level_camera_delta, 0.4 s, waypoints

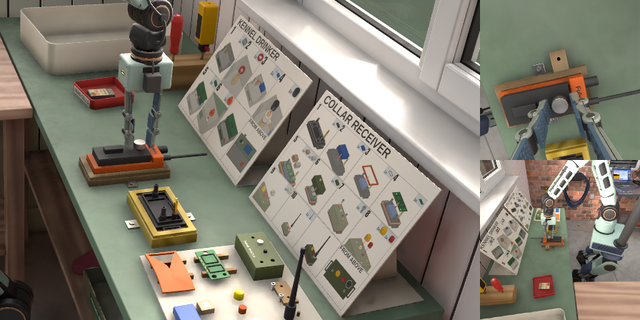R -107 794 1474, 0 100 0, 90 0 44, 34. Base. Camera 1697, 6 49 87, 99 -13 0

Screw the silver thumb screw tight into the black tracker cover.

R500501500500400500500 B500501500
